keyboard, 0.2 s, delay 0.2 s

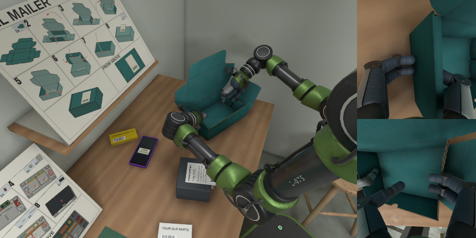R 202 673 797, -39 92 -7, 69 35 64, 42, tips 0 -30 130, 12 29 131, -12 29 131. L 56 725 698, 9 83 55, 82 -37 44, 9, tips 0 15 128, 12 -11 129, -12 -11 129. Camera 740, -1 70 71, 100 1 0

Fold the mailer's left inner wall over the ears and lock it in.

R> r1 z4 L> a2 w1 q3 j6 x9 thumb 0 1 1 index 0 -1 1 middle 0 -1 1
